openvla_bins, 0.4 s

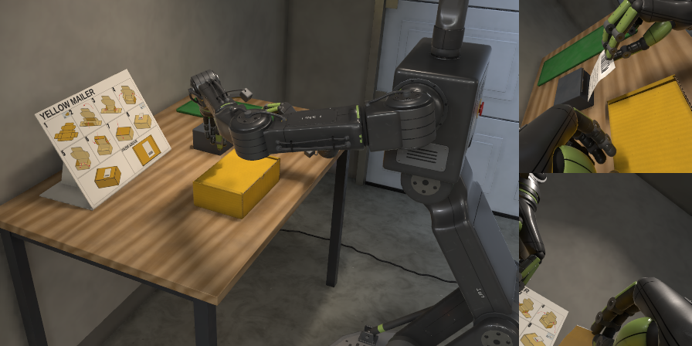R 1 -160 1696, -90 7 43, -23 -92 -33, 0, tips 15 41 123, 24 52 125, 6 51 125, -10 42 56, -22 42 51. L -107 -84 1586, -1 91 40, -14 40 -91, 15, tips 15 -31 124, 21 -60 125, 4 -60 125, -13 -60 122, -28 -63 109. Base. Camera 1655, 1 -88 -48

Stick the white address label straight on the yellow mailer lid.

119 166 79 124 124 136 0 128 128 128 128 128 128 128 128 128 128 128 128 128 128 128 125 127 130 126 130 129 6 128 124 128 128 133 128 128 133 128 128 134 128 128 133 128 128 128 128
